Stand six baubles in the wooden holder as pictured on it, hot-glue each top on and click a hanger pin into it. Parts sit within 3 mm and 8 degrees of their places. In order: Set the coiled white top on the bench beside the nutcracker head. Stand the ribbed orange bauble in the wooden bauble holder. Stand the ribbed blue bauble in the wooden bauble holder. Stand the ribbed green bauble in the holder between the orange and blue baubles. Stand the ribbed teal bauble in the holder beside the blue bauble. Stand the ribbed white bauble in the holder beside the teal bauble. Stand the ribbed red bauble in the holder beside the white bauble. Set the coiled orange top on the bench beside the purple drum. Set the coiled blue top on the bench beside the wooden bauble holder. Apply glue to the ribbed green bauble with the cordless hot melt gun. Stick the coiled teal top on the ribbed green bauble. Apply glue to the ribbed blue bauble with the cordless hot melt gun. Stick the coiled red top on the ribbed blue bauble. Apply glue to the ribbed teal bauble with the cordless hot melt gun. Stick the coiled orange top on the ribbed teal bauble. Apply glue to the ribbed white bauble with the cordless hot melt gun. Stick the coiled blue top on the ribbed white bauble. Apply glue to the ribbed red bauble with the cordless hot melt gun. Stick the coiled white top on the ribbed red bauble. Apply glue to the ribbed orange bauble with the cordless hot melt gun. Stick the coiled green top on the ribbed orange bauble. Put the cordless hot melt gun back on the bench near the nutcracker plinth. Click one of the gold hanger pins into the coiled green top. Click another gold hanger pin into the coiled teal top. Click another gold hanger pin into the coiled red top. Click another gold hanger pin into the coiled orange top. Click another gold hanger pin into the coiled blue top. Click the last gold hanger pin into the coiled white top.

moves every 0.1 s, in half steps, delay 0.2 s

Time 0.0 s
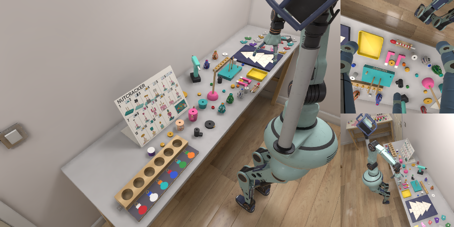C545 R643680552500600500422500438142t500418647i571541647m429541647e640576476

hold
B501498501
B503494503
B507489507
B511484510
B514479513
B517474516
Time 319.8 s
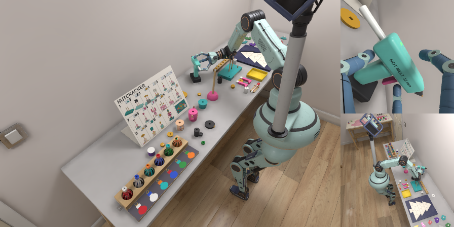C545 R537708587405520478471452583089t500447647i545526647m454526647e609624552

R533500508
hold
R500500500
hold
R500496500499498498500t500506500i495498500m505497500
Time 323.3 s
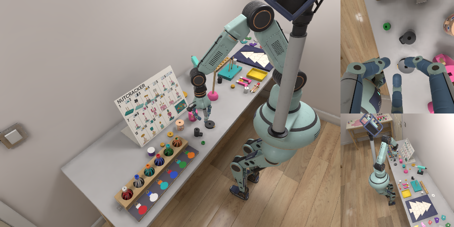C545 R534712451513598488480515597031t500477647i521512647m480511646e584588474

R495558442512506514500
R499550471507506510500
R500530491
hold
hold
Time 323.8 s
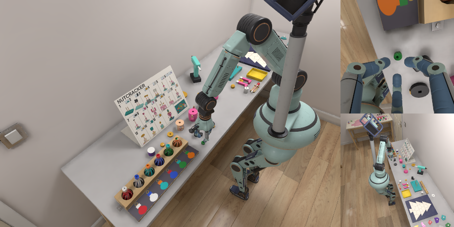C545 R532727433500600500485500599031t500477647i521511647m480511646e578594459

hold
hold
hold
R499500503
hold
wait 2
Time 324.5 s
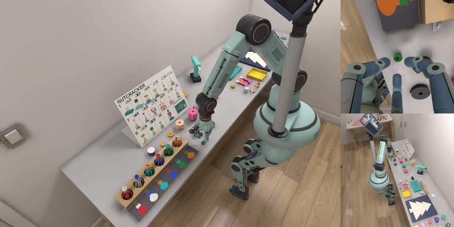C545 R532727433500600499485501599031t500477647i521511647m480511646e578594458

R498524501
R498548501
R499550498
R499536498501500502500
R500518500
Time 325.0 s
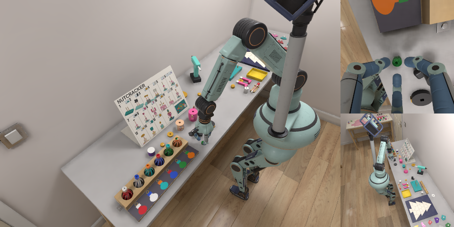C545 R532734433500600499485501599031t500477647i521511647m480511646e575597457

hold
hold
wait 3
R502500499
hold
hold
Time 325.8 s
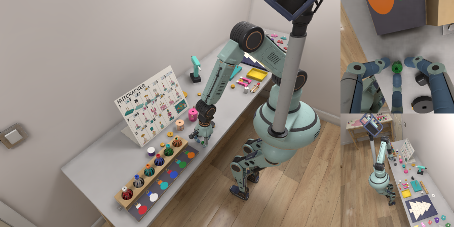C545 R532737433499600500485500599031t500477647i521511647m480511646e572600456

hold
Rt500505500i495498500m504498500
hold
Rt500505500i495497500m504498500
Rt500505500i495497500m504498500
Rt500505500i495497500m504498500
Rt500505500i495497500m504498500
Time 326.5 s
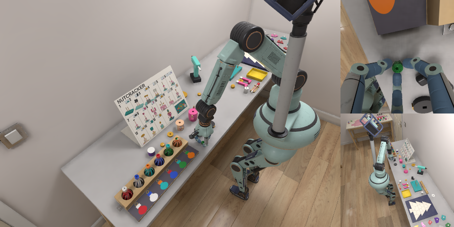C545 R532737433499600500485500599022t500482647i516510647m483510647e572600456

Rt500502499i496498498m503498499
Rm503498498
hold
Ri497498498m503499498
hold
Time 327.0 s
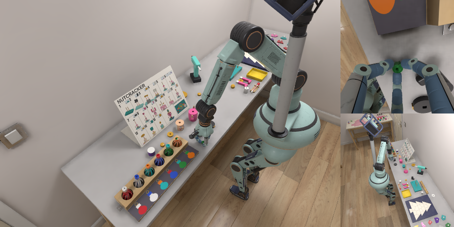C545 R532737433499600500485500599017t500484647i514508647m485509647e572600456

hold
R496472497
R487442497
R459426494
R428428487
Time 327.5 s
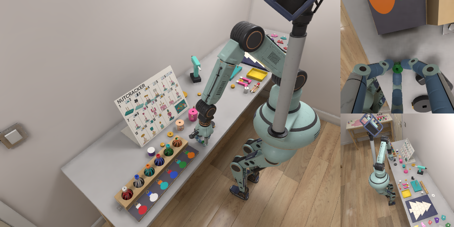C545 R532735433500600500485500599017t500484647i514508647m485509646e573599456

R404434484
R394440482
R401448483
R416458485
R436468488
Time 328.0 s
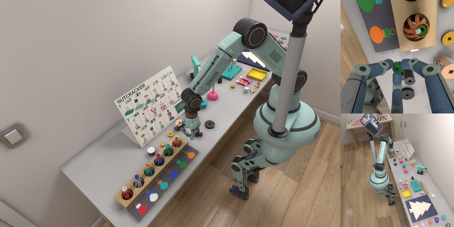C545 R512716430500600500485500599017t500484647i514508647m485509646e574598457

R453476492
R476488497
R491496500
hold
hold
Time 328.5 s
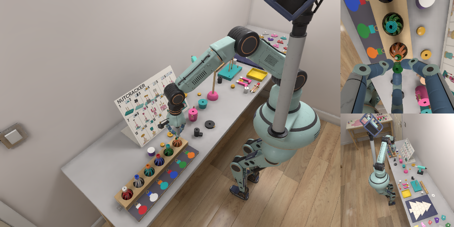C545 R497708427500600500485500599017t500484647i514508647m485509646e568605455

R502522499
R501542497i498498499m502498499
R499542498
R500530500
R500516500
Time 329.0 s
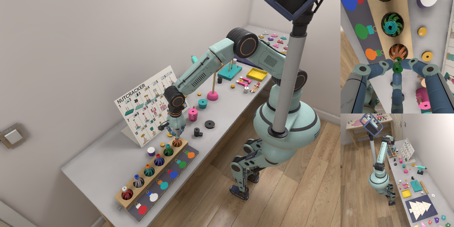C545 R497713427500600500485500599017t500484647i514508647m485509646e567606455

hold
hold
hold
hold
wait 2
R501496502
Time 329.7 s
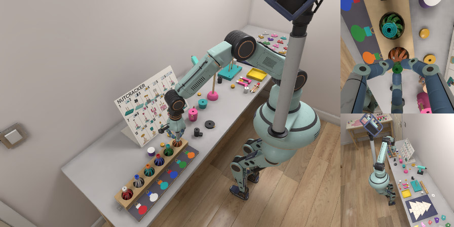C545 R496716426499600500485500599017t500484647i514508647m485508646e566608454

R501490502
R500490504
R498494505
R498498505
hold
hold
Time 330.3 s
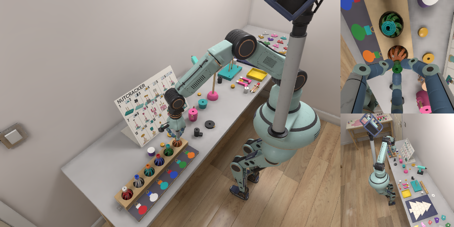C545 R496715427499600500485500599017t500484647i514508647m485508646e566607455

hold
R504472500
R516452501500496500500
R553478507500492500500
R587520512500488500500
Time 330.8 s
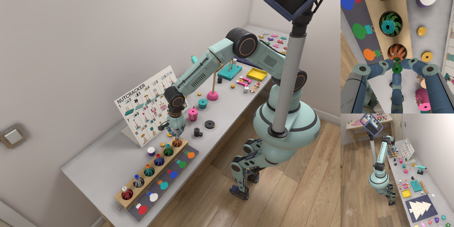C545 R497711428499600500485500599017t500484647i514508647m485508646e567606455

R601548514499486498500
R598560513501486497500
R591560512502488499500
R581552510500490500500
R564540510499492498500
